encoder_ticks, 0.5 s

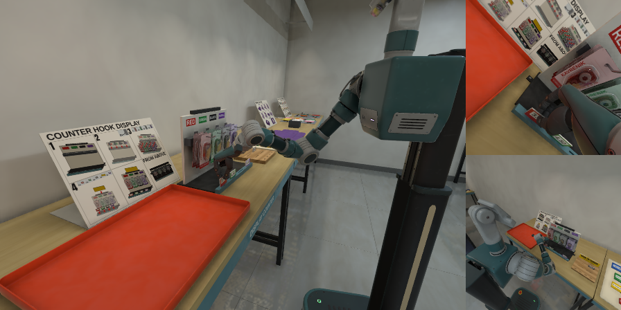R joints 32 12 -42 99 -6 -93 46, 579 -45 58, 5 -15 -99, 98 -17 7, 0, tips 15 39 124, 23 53 125, 6 52 125, -10 43 56, -22 42 51. Torso joints 713. Base. Camera 394 792 400, 17 -94 -28, -98 -18 2
2409,2188,1576,3169,1979,995,2567,0,15,39,124,23,53,125,6,52,125,-10,43,56,-22,42,51,713,0,0,2048

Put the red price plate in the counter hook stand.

2368,2211,1615,3197,2017,1060,2590,0,14,50,120,23,49,123,5,46,122,-10,43,56,-21,42,51,712,0,0,2048
